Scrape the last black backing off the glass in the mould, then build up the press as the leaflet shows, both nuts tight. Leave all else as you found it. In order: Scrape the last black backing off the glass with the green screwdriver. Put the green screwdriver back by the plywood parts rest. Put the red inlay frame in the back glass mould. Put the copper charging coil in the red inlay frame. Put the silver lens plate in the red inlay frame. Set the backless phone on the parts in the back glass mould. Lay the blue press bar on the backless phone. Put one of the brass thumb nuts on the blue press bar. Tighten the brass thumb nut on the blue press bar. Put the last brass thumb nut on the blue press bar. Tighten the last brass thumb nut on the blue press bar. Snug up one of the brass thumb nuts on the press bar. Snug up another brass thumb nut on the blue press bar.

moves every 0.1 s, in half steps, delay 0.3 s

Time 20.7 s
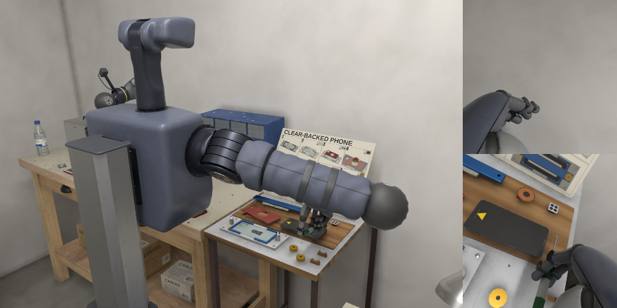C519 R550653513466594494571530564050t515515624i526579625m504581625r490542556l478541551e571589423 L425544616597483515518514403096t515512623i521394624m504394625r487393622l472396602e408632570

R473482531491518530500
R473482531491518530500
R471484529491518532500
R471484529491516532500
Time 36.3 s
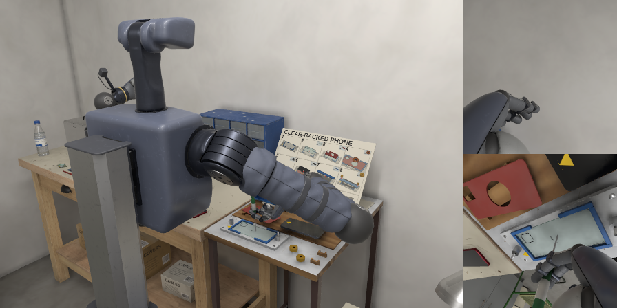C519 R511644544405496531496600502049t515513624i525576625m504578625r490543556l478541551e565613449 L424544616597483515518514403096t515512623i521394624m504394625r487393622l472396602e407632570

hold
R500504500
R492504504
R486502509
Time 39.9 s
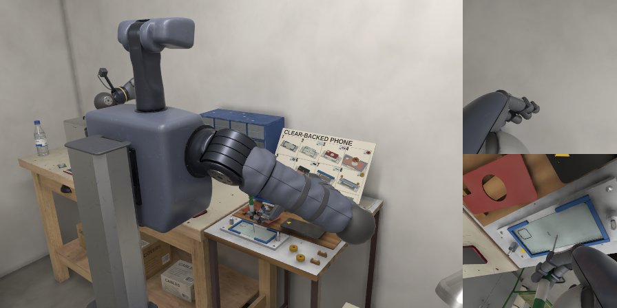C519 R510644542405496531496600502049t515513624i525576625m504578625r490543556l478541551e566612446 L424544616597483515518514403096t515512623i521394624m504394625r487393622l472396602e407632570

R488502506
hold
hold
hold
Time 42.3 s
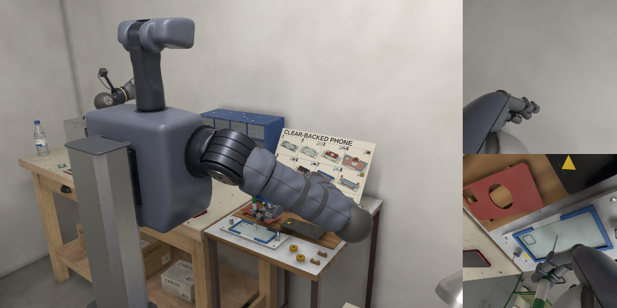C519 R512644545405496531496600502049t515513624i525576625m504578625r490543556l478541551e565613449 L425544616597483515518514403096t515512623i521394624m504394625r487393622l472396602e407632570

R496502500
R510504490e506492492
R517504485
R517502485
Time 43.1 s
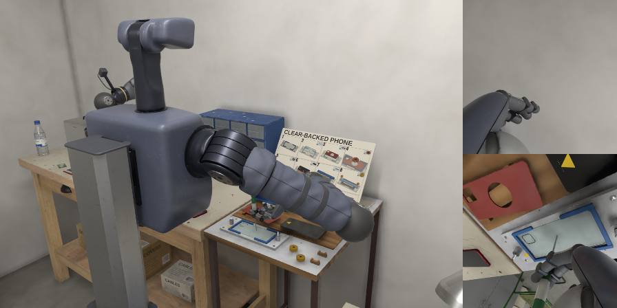C519 R512644544405496531496600502049t515513624i525576625m504578625r490543556l478541551e566612448 L424544616597483515518514403096t515512623i521394624m504394625r487393622l472396602e407632570

R494502502
R510504490
R517504483
R515502485
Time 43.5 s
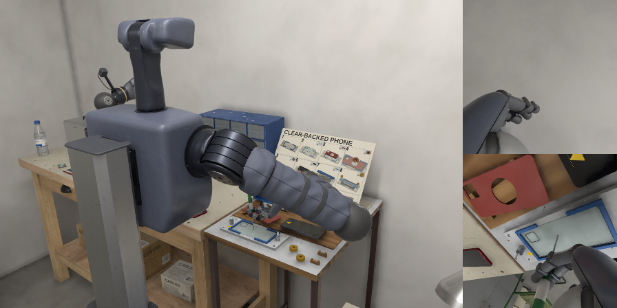C519 R509644546405496531496600501049t515513624i525576625m504578625r490543556l478541551e565613450 L424544616597483515518514403096t515512623i521394624m504394625r487393622l472396602e407632570

R504502496
R492504504
R490504506
hold
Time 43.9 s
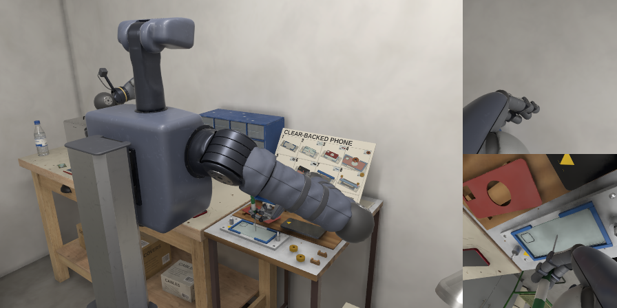C519 R511644544405496531496600502049t515513624i525576625m504578625r490543556l478541551e566612448 L424544616597483515518514403096t515512623i521394624m504394625r487393622l472396602e407632570

hold
hold
hold
R494502504
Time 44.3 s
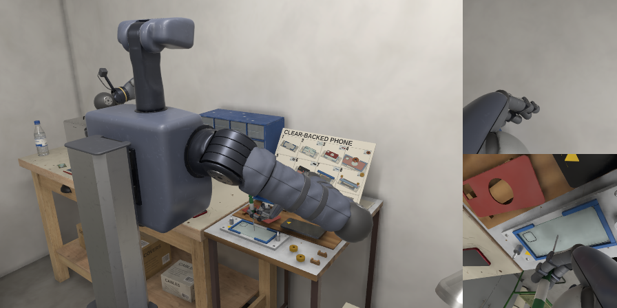C519 R510644545405496531496600502049t515513624i525576625m504577625r490543556l478541551e566612449 L424544616597483515518514403096t515512623i521394624m504394625r487393622l472396602e407632570

R488502508
R496504502
R508504492
R517502483
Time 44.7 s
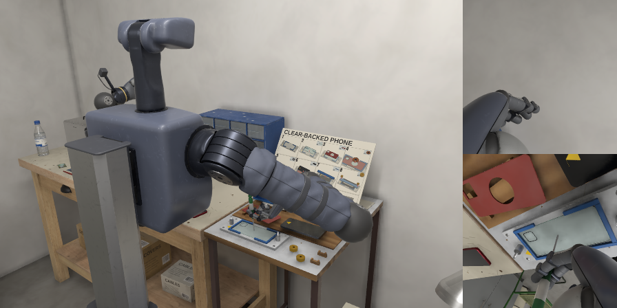C519 R509644545405496531496600501049t515513624i525576625m504578625r490543556l478541551e565613450 L424544616597483515518514403096t515512623i521394624m504394625r487393622l472396602e407632570

R517502483
R504504496
R490504506
R482504513
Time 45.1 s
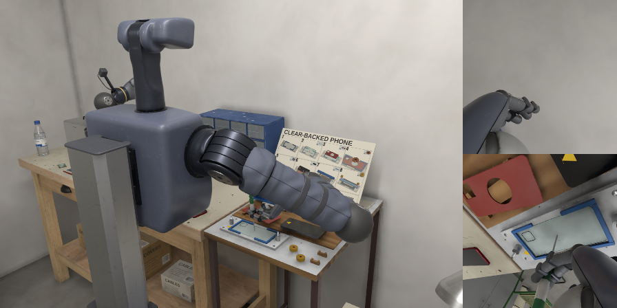C519 R511644543405496531496600502049t515513624i525576625m504578625r490543556l478541551e566612447 L424544616597483515518514403096t515512623i521394624m504394625r487393622l472396602e407632570

R482504511
R496502500
R510502490
R517504485
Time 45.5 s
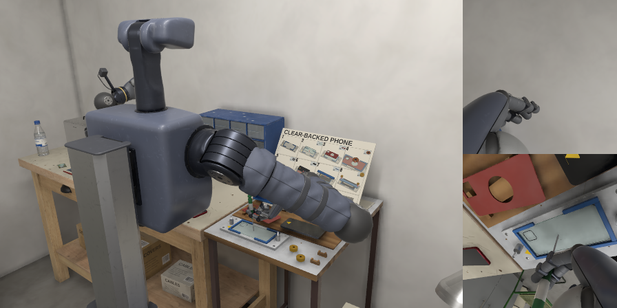C519 R508644545405496531496600501049t515513624i525576625m504577625r490543556l478541551e565613449 L424544616597483515518514403096t515512623i521394624m504394625r487393622l472396602e407632570

R517504485
R504504494
R490504504
R482504511
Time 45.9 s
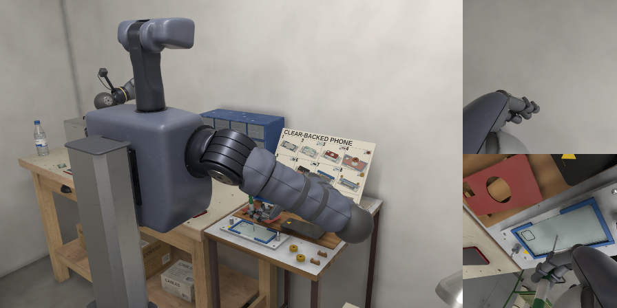C519 R511644543405496531496600502049t515513624i525576625m504578625r490543556l478541551e566612447 L424544616597483515518514403096t515512623i521394624m504394625r487393622l472396602e407632570

R482502511
R494502502
R510504492
R517504483
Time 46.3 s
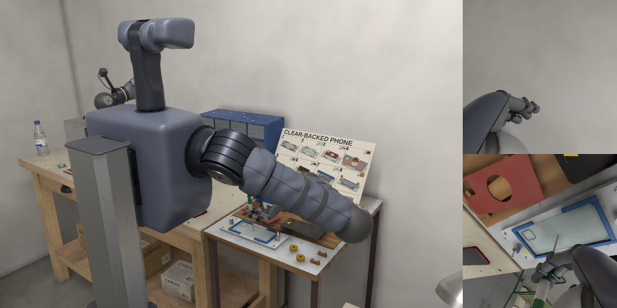C519 R508644544405496531496600501049t515513624i525576625m504577625r490543556l478541551e565613449 L424544616597483515518514403096t515512623i521394624m504394625r487393622l472396602e407632570

R515504483
R504504494
R490504506
R482504513
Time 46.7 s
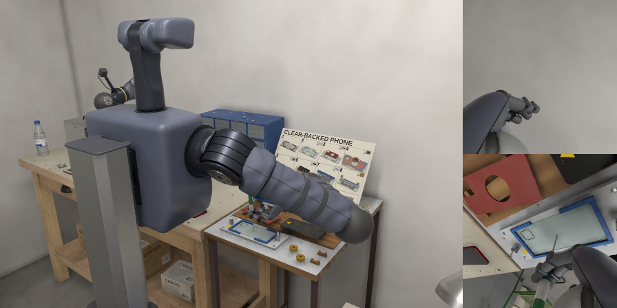C519 R510644542405496531496600502049t515513624i525576625m504578625r490543556l478541551e566612447 L424544616597483515518514403096t515512623i521394624m504394625r487393622l472396602e407632570

R482502511
R496502500
R510504490
R517504483
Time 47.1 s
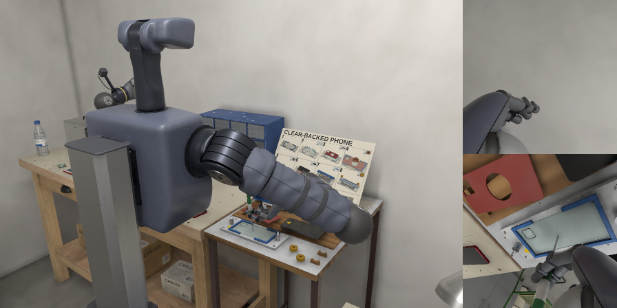C519 R507644544405496531496600502049t515513624i525576625m504577625r490543556l478541551e565613449 L424544616597483515518514403096t515512623i521394624m504394625r487393622l472396602e407632570

R515504483
R504504494
R490504506
R484504513
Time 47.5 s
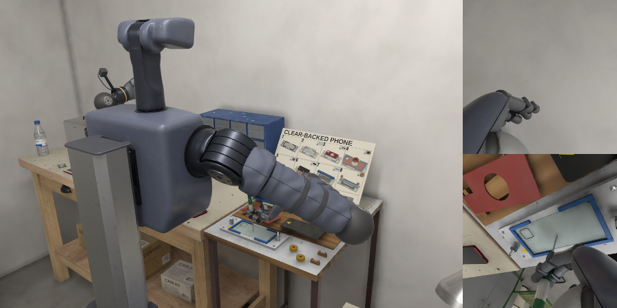C519 R510644542405496531496600502049t515513624i525576625m504578625r490543556l478541551e566612446 L424544616597483515518514403096t515512623i521394624m504394625r487393622l472396602e407632570

R482504513e499500514
R488504506
hold
hold
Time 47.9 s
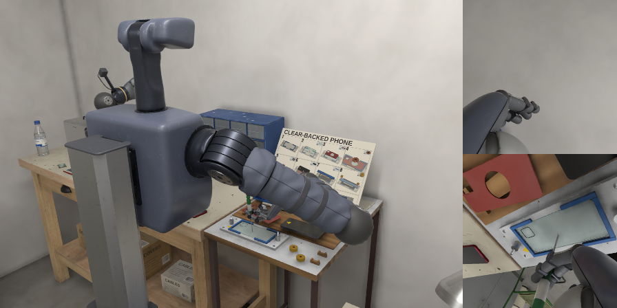C519 R507644544405496531496600502048t515513624i525576625m504577625r490543556l478541551e565613448 L424544616597483515518514403096t515512623i521394624m504394625r487393622l472396602e407632570

hold
hold
R508504510
R517504515
R520504505
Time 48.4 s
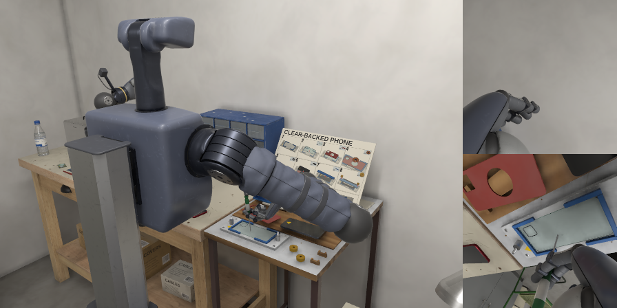C519 R506644544405496531496600502048t515513624i525576625m504577625r490543556l478541551e565613449 L424544616597483515518514403096t515512623i521394624m504394625r487393622l472396602e408632569

R520504491
R519504485
R517504485
R506504494
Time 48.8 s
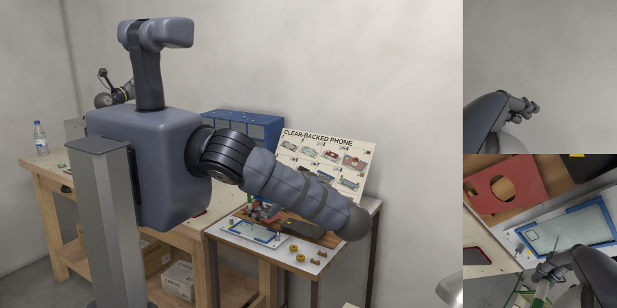C519 R509644545405496531496600501048t516513624i525576625m504577625r490543556l478541551e565612449 L424544616597483515518513403096t515512623i521394624m504394625r487393622l472396602e408632570

R492504506
R484504513
R484504511
R496504500
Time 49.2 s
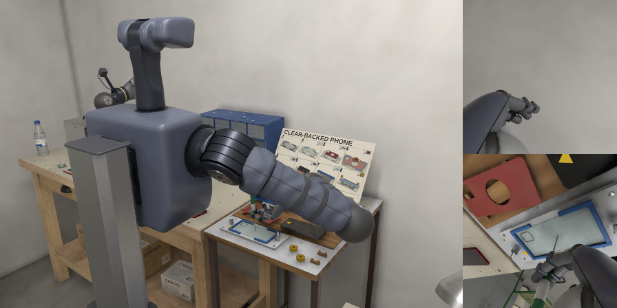C519 R510644544405496531496600502048t516513624i525575625m504577625r490543556l478541551e566612448 L424544616597483515518514403096t515512623i521394624m504394625r487393622l472396602e408632570

R510502490
R515504483
R515504485
R504504496
